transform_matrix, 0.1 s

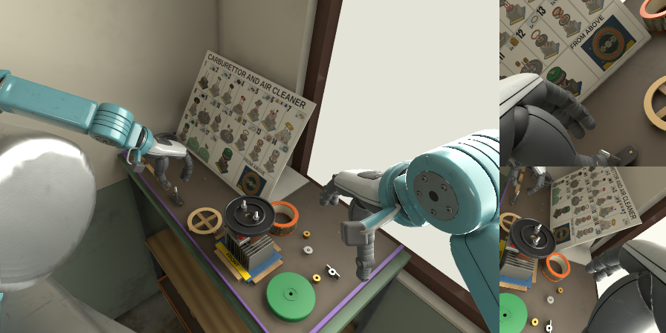R 400 -303 265, 0 0 -100, 84 54 0, 96, tips 15 -18 120, 21 111 121, 4 111 123. L 546 99 87, 1 -1 -100, -90 43 -1, 30, tips 15 -25 124, 24 -69 126, 6 -70 125. Base. Camera 82 -282 620, 71 28 -64, 40 -92 4
right matrix: -0.542 0.840 0.003 0.400 0.840 0.542 0.000 -0.303 -0.001 0.003 -1.000 0.265; gripper: 0.096; thumb: 0.015 -0.018 0.120; index: 0.021 0.111 0.121; middle: 0.004 0.111 0.123
left matrix: -0.426 -0.905 0.012 0.546 -0.905 0.426 -0.008 0.099 0.002 -0.015 -1.000 0.087; gripper: 0.030; thumb: 0.015 -0.025 0.124; index: 0.024 -0.069 0.126; middle: 0.006 -0.070 0.125
base: 0.000 0.000 0.000

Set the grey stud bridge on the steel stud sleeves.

right matrix: -0.542 0.841 0.003 0.400 0.841 0.542 0.000 -0.304 -0.002 0.003 -1.000 0.265
left matrix: -0.450 -0.893 0.001 0.552 -0.893 0.450 -0.004 0.117 0.003 -0.003 -1.000 0.072; gripper: 0.026; thumb: 0.015 -0.027 0.124; index: 0.024 -0.067 0.126; middle: 0.006 -0.068 0.125
